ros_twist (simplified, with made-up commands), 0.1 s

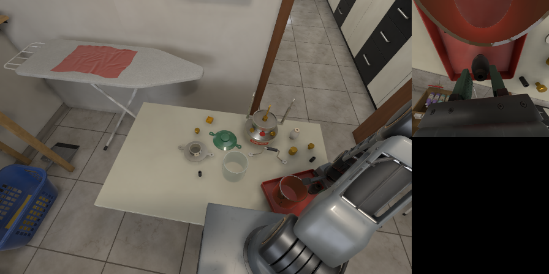R 341 -229 79, 0 0 -100, 86 51 0, 36. Base. Camera 11 177 812, 56 8 -83, 15 -99 0

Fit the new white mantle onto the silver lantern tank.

twist: {linear: {x: 0.005, y: 0.000, z: 0.089}, angular: {x: 0.00, y: 0.00, z: 0.00}}
gripper: {position: 0.036}
cmd_vel: {linear: {x: 0.000, y: 0.000}, angular: {z: 0.00}}
